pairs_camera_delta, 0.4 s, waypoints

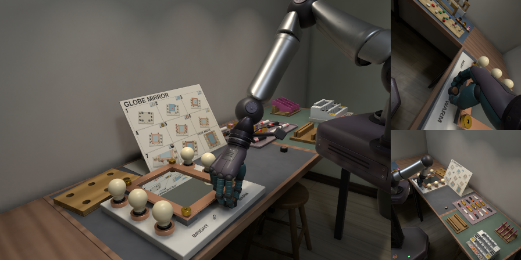R 95 179 720, 5 95 30, -64 27 -72, 21, tips 15 29 124, 24 64 125, 6 65 126, -10 40 65, -21 39 58. Base. Camera 436, -6 -95 -31

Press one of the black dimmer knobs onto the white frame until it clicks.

position x=-1 y=-3 z=-1 grip=-16 thumb thumb_x=+2 thumb_y=+19 thumb_z=-6 index index_x=-1 index_y=-8 index_z=-2 middle middle_x=+0 middle_y=-9 middle_z=-4 ring ring_x=+0 ring_y=+0 ring_z=-4 little little_x=+0 little_y=+0 little_z=-4 | base forward=+0 left=+0 turn_left=+0.0
